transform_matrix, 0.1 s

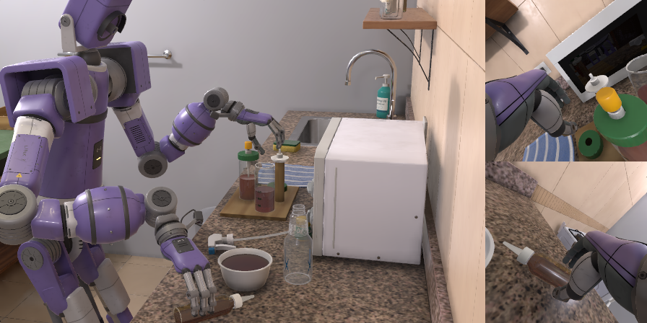R 448 -424 34, 19 -22 -96, 63 -72 29, 49, tips 15 13 125, 21 78 126, 4 77 125, -12 77 122. L 455 319 154, 37 0 -93, -93 0 -37, 38, tips 15 -20 124, 21 -73 125, 4 -73 125, -12 -74 122. Base. Camera 763 -1443 646, -21 93 -29, 98 21 -1
right matrix: 0.750 0.634 0.191 0.448 0.662 -0.715 -0.224 -0.424 -0.005 0.295 -0.956 0.034; gripper: 0.049; thumb: 0.015 0.013 0.125; index: 0.021 0.078 0.126; middle: 0.004 0.077 0.125; ring: -0.012 0.077 0.122
left matrix: -0.005 -0.928 0.373 0.455 -1.000 0.004 -0.002 0.319 0.001 -0.373 -0.928 0.154; gripper: 0.038; thumb: 0.015 -0.020 0.124; index: 0.021 -0.073 0.125; middle: 0.004 -0.073 0.125; ring: -0.012 -0.074 0.122
base: 0.000 0.000 0.000

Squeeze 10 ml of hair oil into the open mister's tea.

right matrix: 0.750 0.633 0.192 0.448 0.661 -0.716 -0.224 -0.424 -0.004 0.295 -0.956 0.026; gripper: 0.041; thumb: 0.015 0.017 0.125; index: 0.021 0.072 0.126; middle: 0.004 0.072 0.125; ring: -0.012 0.072 0.122
left matrix: -0.005 -0.928 0.374 0.455 -1.000 0.004 -0.002 0.319 0.000 -0.374 -0.928 0.154
